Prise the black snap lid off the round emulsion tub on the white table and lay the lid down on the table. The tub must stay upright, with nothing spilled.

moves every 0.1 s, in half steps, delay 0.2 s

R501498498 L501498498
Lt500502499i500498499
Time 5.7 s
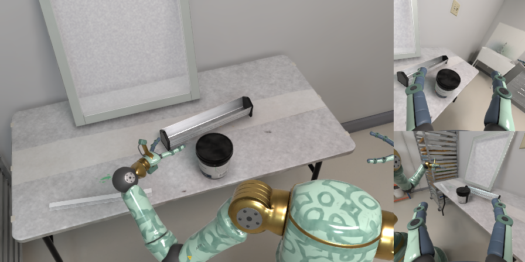C547 R615722433406507533533496594083t500451596i500549597e652759370 L478727443563507577575467442083t500550596i500451597e484759370

Lt500509496i500491496
Lt500517490i500483490
Lt500519485i500480485
Lt500515487i500485487
Li500491491
hold
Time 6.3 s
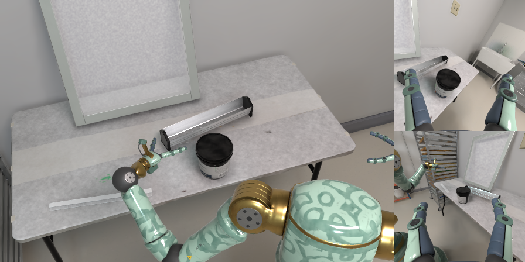C547 R615722433406507533533496594083t500451596i500549597e652759370 L478727443563507577575467442083t500568585i500433586e484759370

hold
R498500496503500499500t500501500i500499500 L501500498
R486508501509500494500t500509500i500488500 L504510498502500504500
R474516505517498487500t500512500 L505524499503498507500
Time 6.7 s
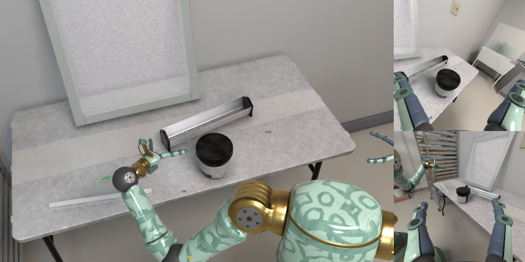C547 R615723433406507533533495594083t500451596i500549597e652759370 L478727444563507577575467442083t500573579i500429582e485759370

R460524508522498483500t500511499i500490499 L509536501505498508500
R449530511526498481500t500508499i500490499 L513542501505498508500
R442534511527498479500t500507500i500489500 L515550502505498508500
R438536514527498479500t500506500i500488500 L515554502506498509500
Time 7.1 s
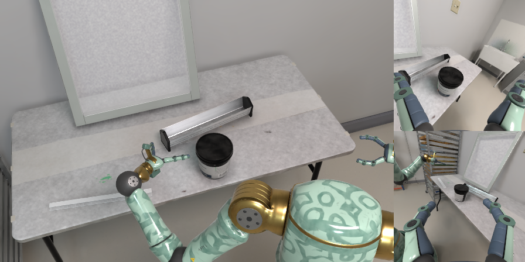C547 R606728435406513533530477593060t500464596i500535597e648761371 L480734444562508578577473442083t500573579i500428581e489762369

R437536515529498480500t500505500i500488500 L517556503505498510500
R437536515530496478500t500505500i500490500 L516554505505498510500
R435536514530496478500t500507500i500495500 L516554505505498510500
R435536514530498478500t500508500i500496500 L516554505505498510500
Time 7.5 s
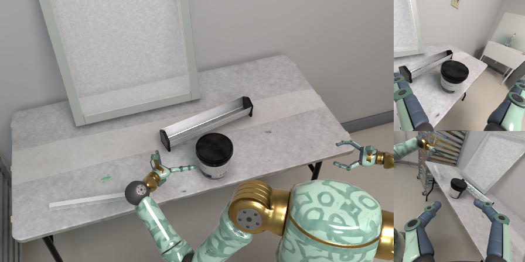C547 R592736439408520535522454586040t500471596i500522597e642765374 L483746445560509580580481442083t500573579i500428581e496767368

R437538515528498477500t500505500i500499500 L517554506506498509500
R437538515527498479500t500510498i500482494 L517554506506498509500
R436536517529498480500t500504500i500499500 L519554507504498509500
R436536517530498478500t500512497i500484494 L518554509504496509500
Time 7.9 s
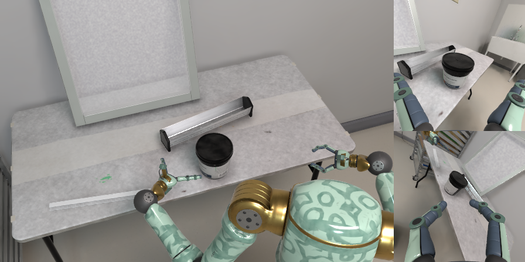C547 R578745443412527538511433574025t500479596i500516596e635767377 L487759447558509581581489443083t500573579i500428581e503770367

R436536517528498477500t500500501i500507502e458510515 L518552509505498510500
R436536517527498479500t500498501e457508513 L518552509505498510500
R436534517530498478500e459504513 L521552512505498510500
R437534518530498478500e462502517 L521550515506498509500
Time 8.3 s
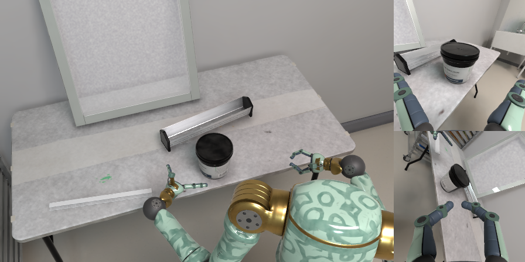C547 R564753447416533543498418558017t500484596i500512596e626769380 L491771450556511582583497444083t500573579i500428581e509772368

R436534520527498479500e461502518 L520550517506498509500
R438532521527498479500e459498517 L522548518505498510500
R444528520527498479500e462496517 L523540521504498509500
R451524515526498481500e467496515 L520532521505498508500
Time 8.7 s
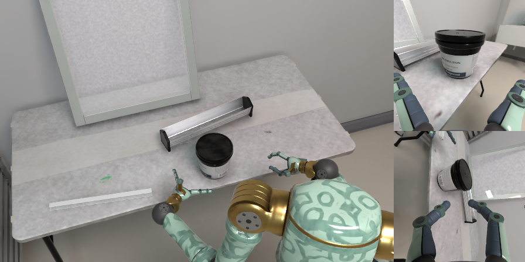C547 R550761452421536549483410539024t500482596i500517597e618769383 L495782454554511584584506446083t500573579i500428581e514774371

R464518513521498485500e476496513 L516520517505498508500
R476512509517498487500e482496510 L512512512503498507500
R489506503 L508504507
R498500499
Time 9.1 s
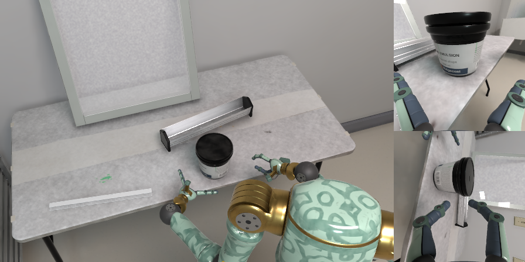C547 R541765455425538554471407523024t500482596i500517597e612769386 L498788458552511585584512447083t500573579i500428581e517775374

R501498498500500500500 L501498498
hold
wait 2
R502496497 L502496497
R503496495 L500496496
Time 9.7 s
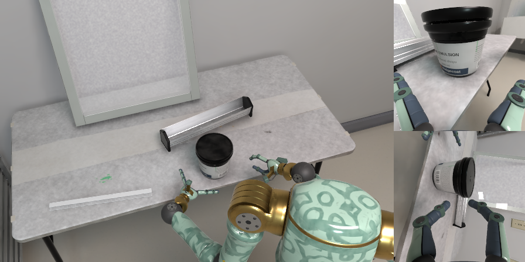C547 R541766456425538555470407522024t500482596i500517597e612768386 L499788458552511585584512447083t500573579i500428581e517775374

hold
hold
hold
L516510524t500495504i500504503
L533520550
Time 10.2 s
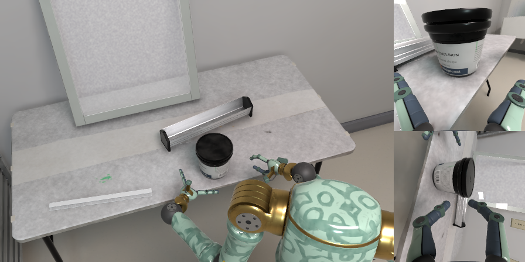C547 R541765455425538555470407522024t500482596i500517597e612769386 L499788458552511585584512447083t500573579i500428581e517775374

L538518561t500495504
L536512557
L529504545t500498502
L521500531t500500501i500494494
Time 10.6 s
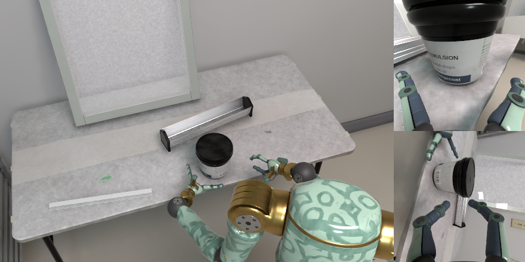C547 R541765455425538555470407522024t500482596i500517597e612769386 L505791469552511585584512447083t500568584i500434586e519775383

L511498513t500492506i500505504
L503498502t500499500i500498498
Lt500501499
hold
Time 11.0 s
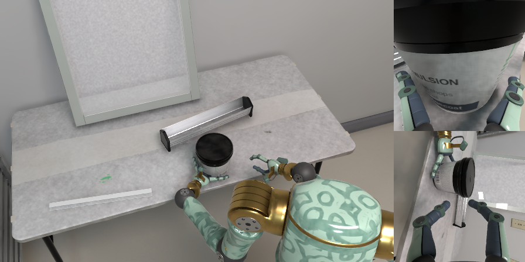C547 R541765455425538555470407522024t500482596i500517597e612769386 L508792475552511585584512447083t500564587i500435587e520775386

Lt500496503i500503501
Lt500489508i500505502
Lt500489508i500504502
Lt500489507i500490490
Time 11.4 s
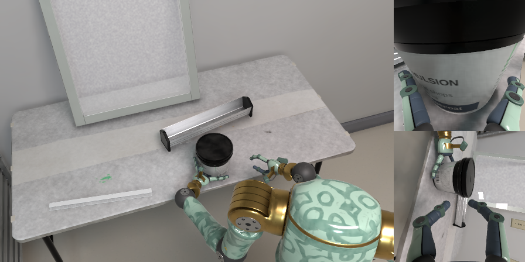C547 R541765455425538555470407522024t500482596i500517597e612769386 L508792475552511585584512447083t500564587i500436589e520775386

Lt500487505
Li500511506
Lt500482505i500535515
Lt500466504i500557513
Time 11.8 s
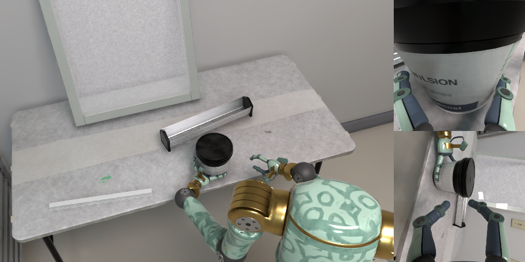C547 R541765455425538555470407522024t500482596i500517597e612769386 L508792474552511585584512447083t500552595i500431584e520775386

Lt500455498i500568494
Lt500454498i500566494
Lt500453496i500567492
Lt500451492i500569486
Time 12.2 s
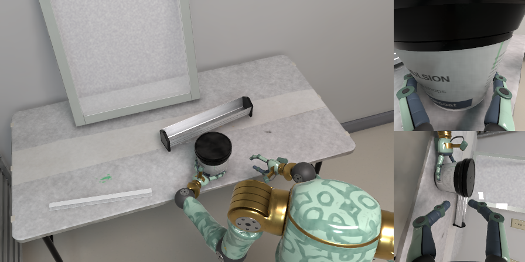C547 R541765455425538555470407522024t500482596i500517597e612769386 L508792474552511585584512447083t500547597i500446593e520775386

Lt500450487i500569484
hold
hold
L503498499t500473499i500540503
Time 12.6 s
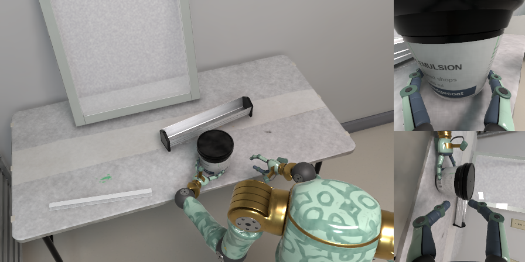C547 R541765455425538555470407522024t500482596i500517597e612769386 L508792475552511585584511447082t500542598i500449595e520775386

Lt500501500i500502501
L502498504t500503500i500498500
L503498507t500505499i500497499
L504498509t500510495i500494496
L504498512t500512494i500495497
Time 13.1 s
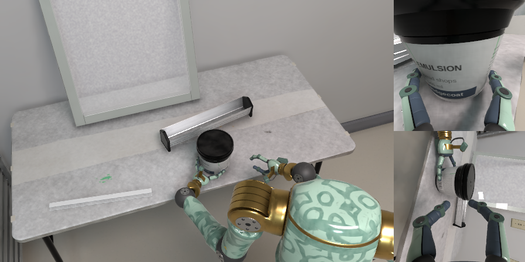C547 R541765455425538555470407522024t500482596i500517597e612769385 L508792476552511585584512447083t500547597i500445594e520775387

L502498508t500509495i500498498
L502498504t500504498i500501500
L502498501i500502501
hold
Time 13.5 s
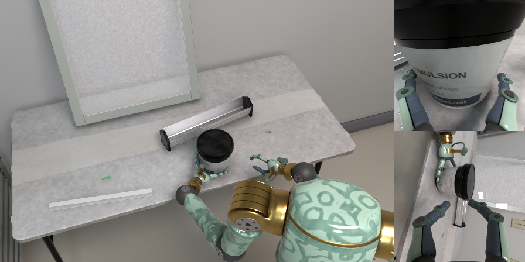C547 R541765455425538555470407522024t500482596i500517597e612769386 L509792478552511585584512447083t500558592i500442591e520774389

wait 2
Lt500494503i500505503
Li500509505
Lt500495503i500504503
Lt500497502i500499499
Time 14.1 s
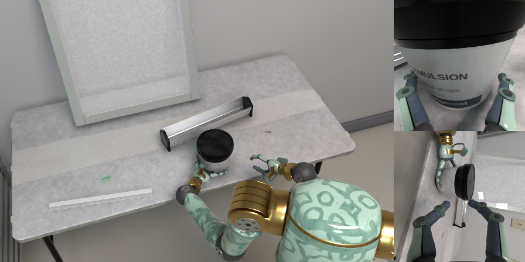C547 R541765455425538555470407522024t500482596i500517597e612769386 L509792478552511585584512447083t500555593i500445593e520774389

Lt500501500i500501501
Lt500485504i500528507
Lt500466504i500555501
Lt500452499i500571486
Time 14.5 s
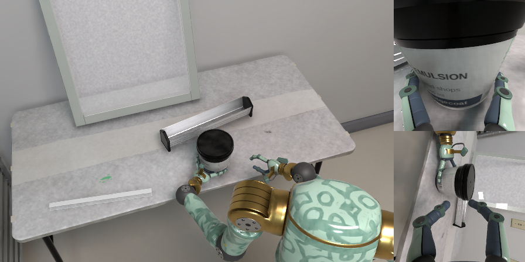C547 R541765455425538555470407522024t500482596i500517597e612769386 L509792478552511585584512447083t500551595i500446594e520774389

Lt500453498
Lt500449496i500572482
Lt500456498i500565487
Lt500466501i500552496
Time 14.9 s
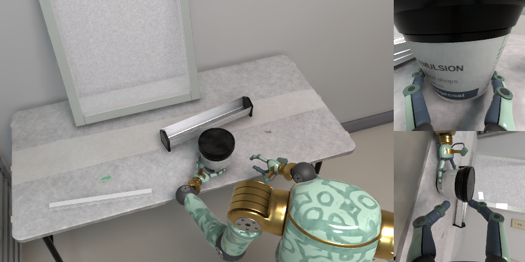C547 R541765455425538555470407522024t500482596i500517597e612769386 L509792478552511585584511447083t500546597i500453597e520774389

Lt500477503i500538502
Lt500487503i500522504
Lt500491503i500515504
Lt500494502i500510503
L504496498t500496502i500507503
Lt500495502i500508503
Lt500493502i500512504
L501496498t500485503i500524505
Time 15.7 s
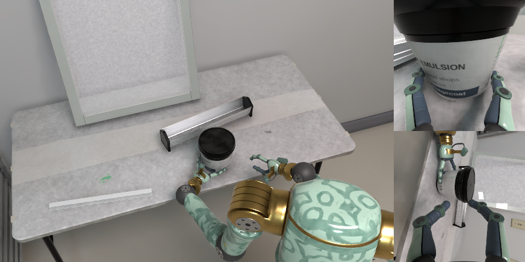C547 R541765455425538555470407522024t500482596i500517597e612769385 L509792478552511585584512447083t500548597i500450596e520775389

Lt500476503i500538503
R496500502502502501500 Lt500489503i500519505
R488504512502506501500 L503496499502498501500t500501500i500499500
R480508521500510500500 L503496502502494501500t500504498i500496498
R473510528500512500500 L506496506500492500500t500505497i500495497
R470512533500514500500 L508498507500490500500t500507496i500493496
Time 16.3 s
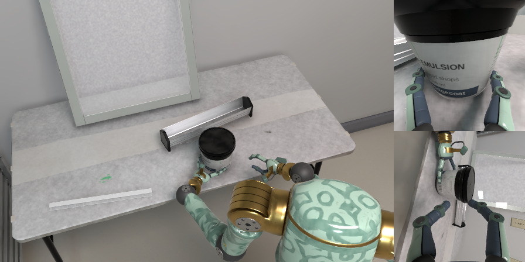C547 R539766457427537557471407523024t500482596i500517597e608768386 L509792478550511586585512448083t500548597i500449596e521775389

R470510533500514500500 L508498510502488501500t500507496
R474508527500512500500 L508498507500490500500i500497498
R481506519500510500500 L507498504499492502500t500502499
R489504510e488492509 L505498503499494502500
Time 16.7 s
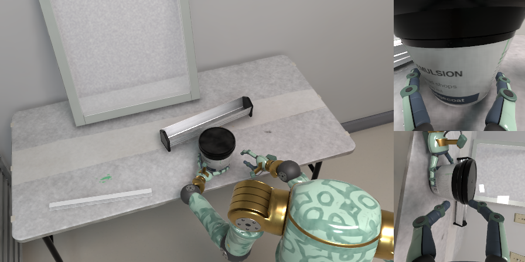C547 R533769465433538564473407526024t500482596i500517597e598766388 L510792480544511589589512455083t500556593i500443593e524775389

Re500496507
R501498498500502500500
hold
hold
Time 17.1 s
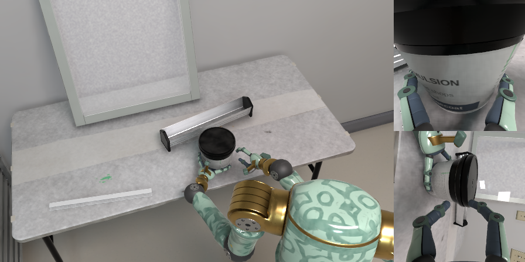C547 R530770467435538566474407527024t500482596i500517597e596765389 L511792481541512591590512458083t500557592i500443592e525775389

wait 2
Lt500494503i500506503
hold
Lt500497502i500505503
Lt500492503i500511504
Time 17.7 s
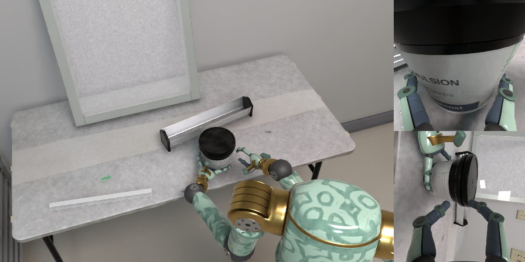C547 R530770467436538567474407527024t500482596i500517597e596765389 L511792481541512591590512458083t500556593i500445593e525775389

Lt500474506i500539505
Lt500456503i500563493
Lt500451501i500568486
Lt500450499i500570484
Lt500455501i500562491
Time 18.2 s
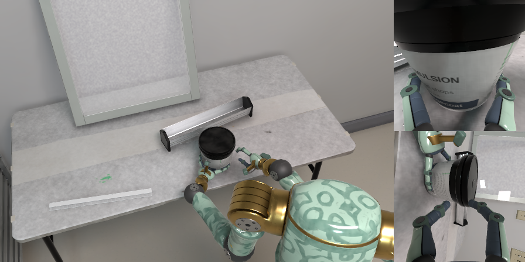C547 R530770467436538566474407527024t500482596i500517597e596765389 L511792481541512591590512458083t500551595i500449595e525775389

Lt500466504i500549499
Lt500477505i500534504
R500498500 L501498498502500501500t500488504i500519505
R489502514 Lt500492503i500514505
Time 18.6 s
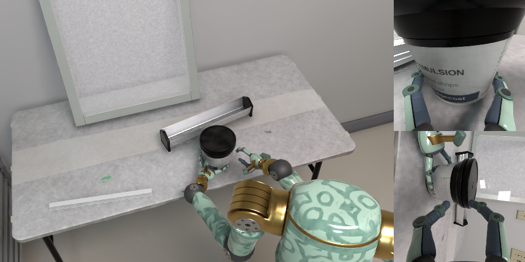C547 R530770467436538567474407527024t500482596i500517597e596765389 L511792481541512591590512458083t500549596i500451596e525775389

R477504530e488470539 Lt500494502i500512504
R475504534e491464546 Lt500496502i500510504
R478500529e491466541 Lt500497501i500509503
R484498518e493474531 L502496497t500497501i500507503
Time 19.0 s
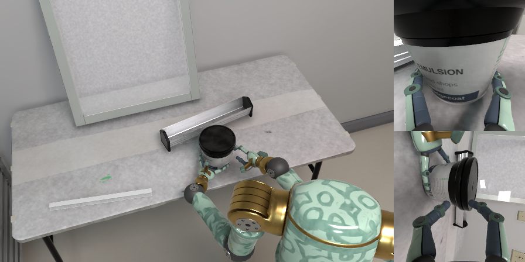C547 R527771472436538567474407527024t500482596i500517597e594760395 L511792481541511591590512458083t500550596i500448596e525775389

R489498510e495480520 Lt500498501
Li500506503
R501498498 Li500506502
hold
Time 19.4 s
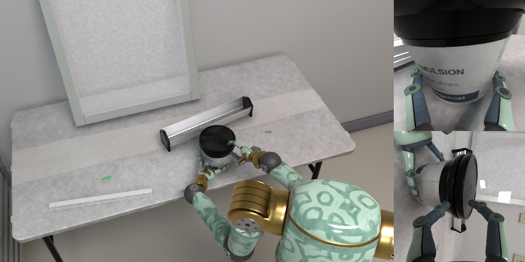C547 R523771476436538567474407527024t500482596i500517597e593756400 L511792481541511591590512458083t500551596i500448596e525775389

Li500505502
Rt500505500i500495500 Lt500498500
hold
Rt500505500 Li500505502
Rt500505500i500495500
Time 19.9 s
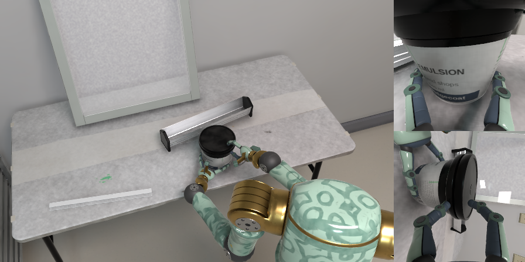C547 R524771476436538566474407527018t500486596i500514597e593756400 L511792481541511591590512458083t500550596i500448595e525775389

Rt500505500i500495500
Rt500505500i500495500
Rt500506500i500500499
Rt500507499i500500499
Rt500509496i500487495
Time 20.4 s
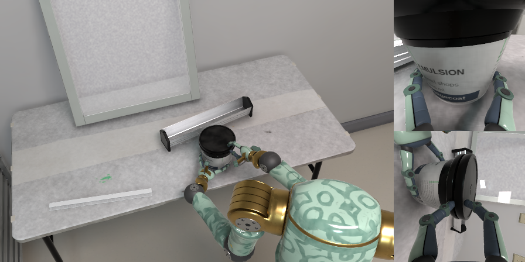C547 R524771476436538566474407527011t500490598i500512597e593757400 L511792481541511591590512458083t500550596i500448595e525775389

Rt500515491i500476488
Rt500520486i500470480
R499494497t500520487i500472481
R499490497i500472482 L501500498
R498486499i500473482
R498484499i500474483 L501500498
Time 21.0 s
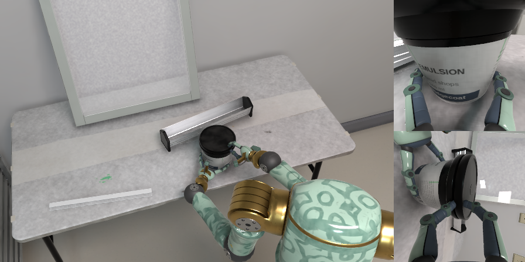C547 R524771476436538566474408527007t500490597i500508596e593756400 L511792481541511591590512458083t500550596i500448595e525775389

R498484499e507490511
R498484499e510490515 Li500503501
Rt500522487i500476484e506494509
hold
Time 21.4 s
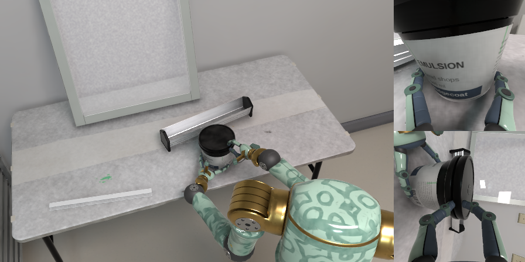C547 R523769476436538566474408527006t500489597i500506596e594755401 L511792481541511591590512458083t500552595i500450596e525775389

hold
hold
Lt500496502i500501501
Ri500477485 Le483498494
Le461498483
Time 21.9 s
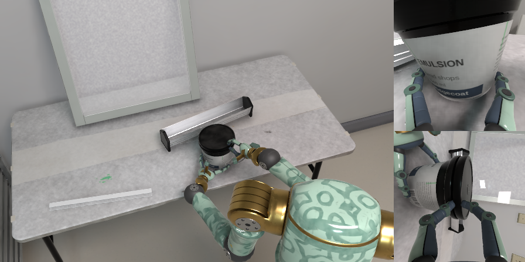C547 R523768476436538566474407527006t500489597i500506596e594755402 L511792481541511591590512458083t500553595i500450596e525775389

Li500502501e451496480
Le448494482
L504498498500496500500i500501500e462494486
R505496496 L505498499500490500500t500499501i500499499e490498489
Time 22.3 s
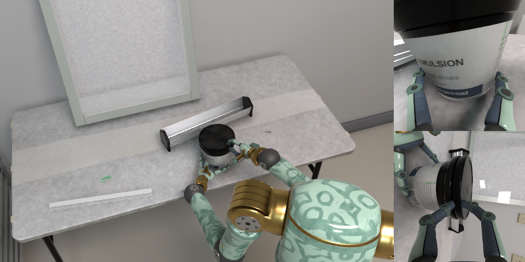C547 R523768476436538566474407527006t500489597i500506596e594755402 L511792481541512591590512458083t500553595i500450597e516774384

R506498494 L508498498502482501500t500502499i500496498
R505502491 L511498497502474501500t500502498i500495497
R505504491 L511496497500468500500
R504502493 L511496497500464500500
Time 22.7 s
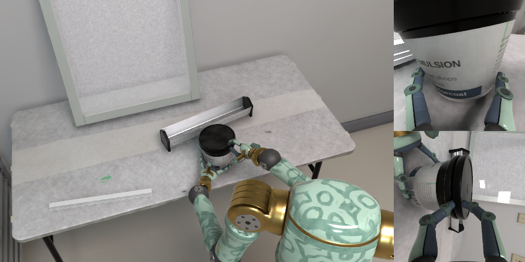C547 R524769476436538567474407527006t500489597i500506596e595755401 L512792481529511595595512470083t500555594i500447595e518775381

R504502493 L511498497500464500500
R504504493 L513498498500466500500
L511496497502472501500
L508496498502480501500
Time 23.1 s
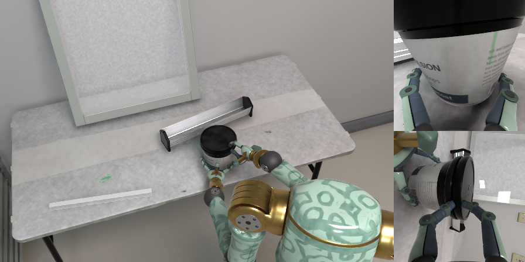C547 R524770475435537567474407527006t500489597i500507596e596757400 L514792481503512599599512495083t500556592i500445594e528776378

L504496498500488500500
Rt500523486i500478486
hold
hold
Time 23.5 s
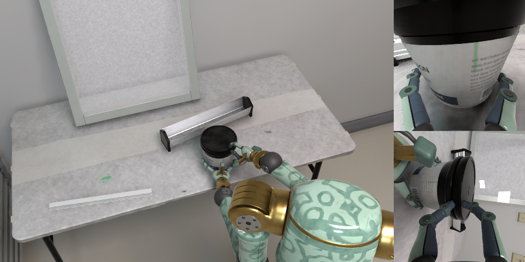C547 R524770475435537567474407527007t500489597i500507596e596757400 L515792481493511599599512506083t500555593i500445594e534776378

R502498497
hold
L501500498
hold
Lt500499501
hold
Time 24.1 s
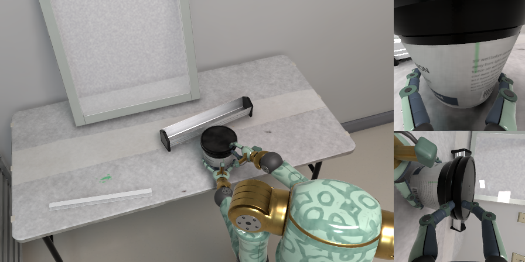C547 R524770475435537567474407527007t500489597i500507596e596757400 L515792481493511599599512505083t500556593i500445594e533776378

hold
Rt500528479i500472479 Li500505503
Rt500529478i500471478
Ri500470477 Li500505503
Lt500498501i500504501
Lt500487505i500518505
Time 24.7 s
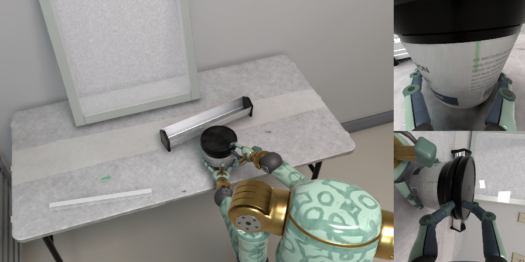C547 R524770475435537567474407527006t500489597i500507596e596757400 L515792481493511599599512505083t500556593i500448596e533776378

Lt500475507i500537504
Lt500464506i500552498
hold
Lt500462505i500553496
Li500551496
Lt500464504i500550496
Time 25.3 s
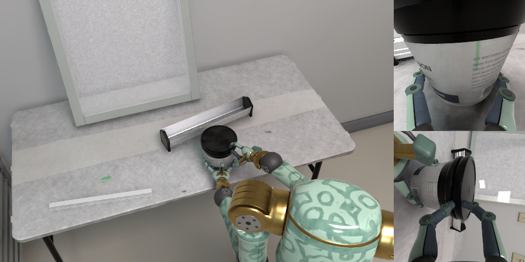C547 R525770475436537567474407527006t500489597i500507596e596757400 L515792481493512599599512505083t500553595i500452597e533776378

hold
hold
R498494496t500523484i500468471 L503498499t500467504i500549497
R498490496 L501500498t500469505i500547498
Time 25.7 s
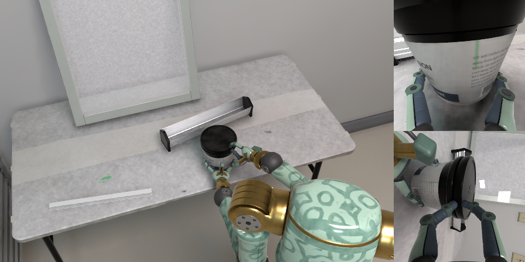C547 R525770475436538567474407527002t500494594i500507596e596757400 L514792481494512599599512505083t500551595i500452597e533776378

R498486496 Lt500470505i500546499
R498484496 L503502499t500471505i500545499
R499484497 Lt500470504i500546498
R498482496t500526481i500473474 Lt500467504i500549497
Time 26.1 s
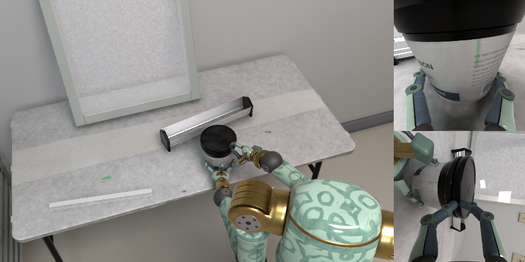C547 R525769475436538567473408528001t500492596i500503595e596756400 L514792481494511599599512505083t500551596i500452597e532776378

R498484496
hold
hold
R498492496t500527482i500479481
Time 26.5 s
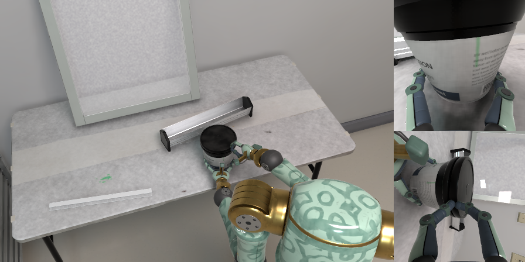C547 R525768475436539566473408528000t500489597i500499593e596756401 L515792481494511599599511505083t500551596i500452597e532776378

R499496497t500516491i500492493
R499502497t500501498i500509502 L500502500499498502500
R498506496t500496499i500516503
R498506496t500494500i500518504 Lt500469504
R498508499t500494501i500512503
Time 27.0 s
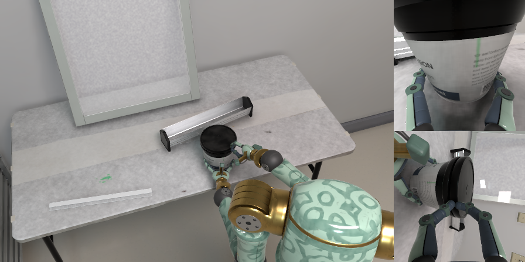C547 R525769475436538567474407527002t500489596i500502593e596756400 L514793481493511599599512505083t500551596i500452597e532776378

R501508503t500495500i500505501 L502500497
R502504504t500499500
R501500503t500501500
R501498503 Lt500470504i500546497
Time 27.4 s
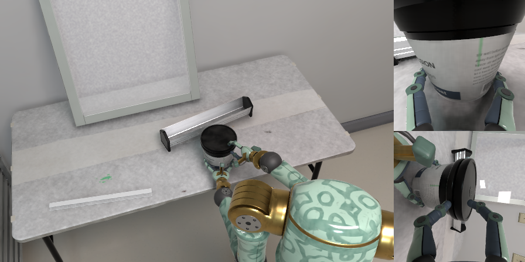C547 R524771476436538567474407527023t500482596i500516597e595756401 L514793481493511599599512506083t500550596i500453597e533776378

hold
Lt500471504i500545498
Li500543498
Lt500472505i500543499
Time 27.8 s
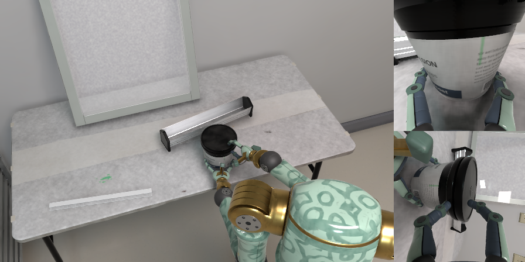C547 R524771476436538567474407527021t500484596i500516597e595755401 L515793481493511599599512506083t500550596i500454598e533776378

Lt500479505i500532502
L501500498t500493502i500511502
R501498498 L500498500t500501500i500499500
R502498501 L501498503501500503500t500503499i500497499
L500498504500500504500t500505498i500495498
R500498500 L500498507500500504500t500504497i500494497
R502498501 L502496508501500505500t500502498
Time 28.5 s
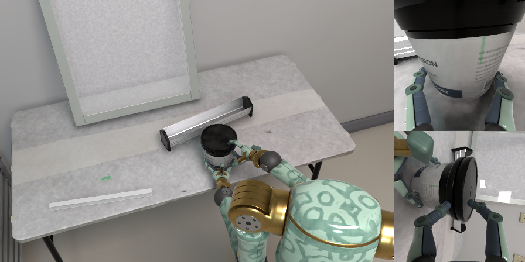C547 R524771477436538567474407527021t500484596i500516597e595755402 L514793482493511599599513506083t500553595i500451597e532776379

L500496507501500505500t500500499
L500496504500500504500t500499500
hold
hold
